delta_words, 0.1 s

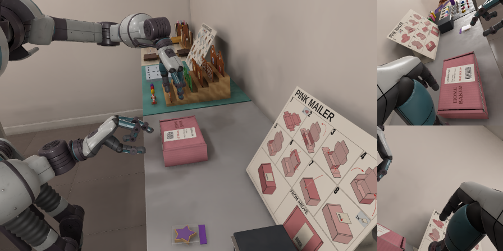R -175 432 791, 89 44 14, 44 -90 6, 31, tips 21 23 153, 22 93 155, 9 55 93. L -92 396 1091, 0 100 0, -55 0 84, 53, tips 21 -8 154, 21 -109 155, 9 -54 93. Base. Camera 571, -4 45 89, 100 9 0

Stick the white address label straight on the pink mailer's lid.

done
